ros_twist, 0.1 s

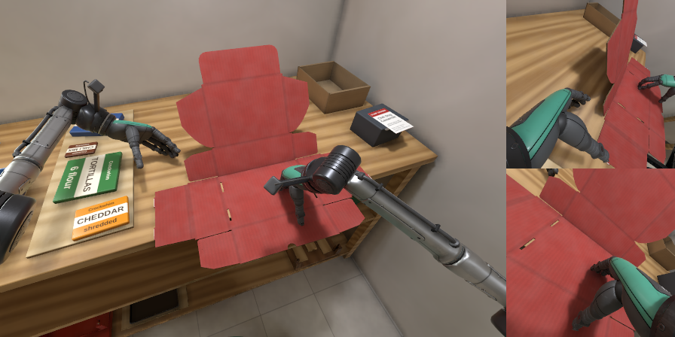R 443 -75 873, -9 -2 -100, 94 32 -9, 96, tips 15 -12 123, 21 103 125, 4 106 125, -12 107 122, -28 104 103. L 538 277 923, -57 -62 -55, -82 45 35, 96, tips 15 12 123, 21 -106 124, 4 -106 126, -13 -107 122, -28 -104 102. Base. Head 3 43. Camera 114 4 1345, 68 3 -73, 5 -100 0

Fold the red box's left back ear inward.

right_twist: {linear: {x: 0.000, y: 0.000, z: 0.000}, angular: {x: 0.00, y: 0.00, z: 0.00}}
right_gripper: {position: 0.096}
right_thumb: {thumb_x: 0.000, thumb_y: 0.000, thumb_z: 0.000}
right_index: {index_x: 0.000, index_y: 0.000, index_z: 0.000}
right_middle: {middle_x: 0.000, middle_y: 0.000, middle_z: 0.000}
right_ring: {ring_x: 0.000, ring_y: 0.000, ring_z: 0.000}
right_little: {little_x: 0.000, little_y: 0.000, little_z: 0.000}
left_twist: {linear: {x: 0.011, y: -0.003, z: -0.042}, angular: {x: 0.47, y: -0.81, z: -0.55}}
left_gripper: {position: 0.096}
left_thumb: {thumb_x: 0.000, thumb_y: 0.000, thumb_z: 0.000}
left_index: {index_x: 0.000, index_y: 0.000, index_z: 0.000}
left_middle: {middle_x: 0.000, middle_y: 0.000, middle_z: 0.000}
left_ring: {ring_x: 0.000, ring_y: 0.000, ring_z: 0.000}
left_little: {little_x: 0.000, little_y: 0.000, little_z: 0.000}
cmd_vel: {linear: {x: 0.000, y: 0.000}, angular: {z: 0.00}}
head: {pan: 0.00, tilt: 0.00}
